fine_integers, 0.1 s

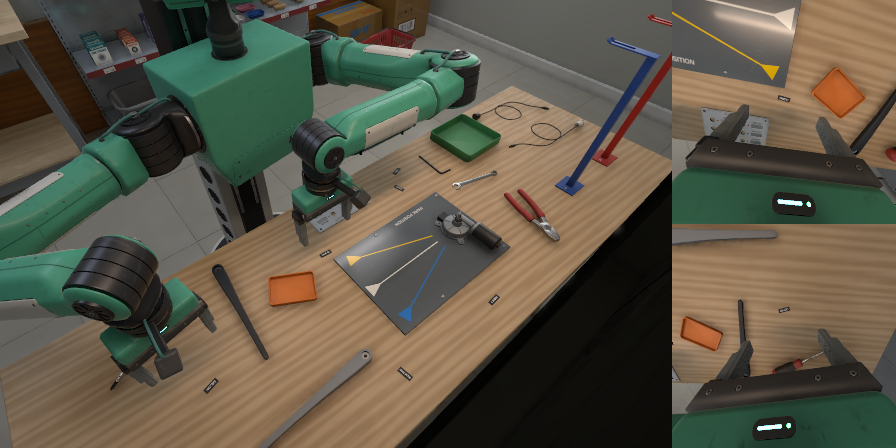R 475 -446 149, 0 1 -100, 5 -100 -1, 96. L 438 -99 106, 1 1 -100, -14 -99 -1, 100. Base. Camera 798 -430 694, -45 46 -77, 72 69 -2
47470,-44601,14926,-31350,-794,1,9646,43832,-9871,10566,-31247,2201,-85,10000,0,0,0

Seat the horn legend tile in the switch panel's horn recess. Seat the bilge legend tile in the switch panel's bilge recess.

48431,-44928,8675,-31331,-1478,-166,9146,43185,-10087,5259,-31159,3704,33,9500,9,-2,3
